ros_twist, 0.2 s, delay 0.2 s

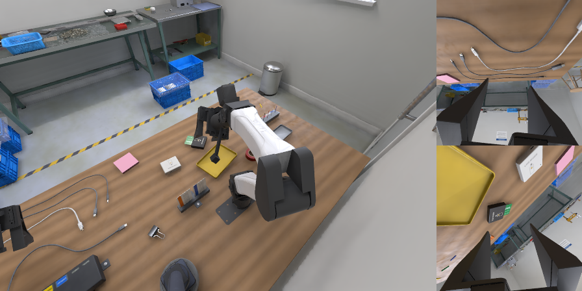R 298 -322 926, 70 11 -70, 35 80 48, 75. L 318 279 928, 55 -7 -83, 28 95 11, 75. Camera -101 -50 1442, 50 -42 -76, -65 -76 0

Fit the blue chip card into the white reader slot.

right_twist: {linear: {x: 0.007, y: -0.015, z: -0.004}, angular: {x: -0.02, y: 0.04, z: 0.02}}
right_gripper: {position: 0.075}
left_twist: {linear: {x: -0.078, y: -0.219, z: 0.002}, angular: {x: -0.07, y: 0.01, z: -0.53}}
left_gripper: {position: 0.075}
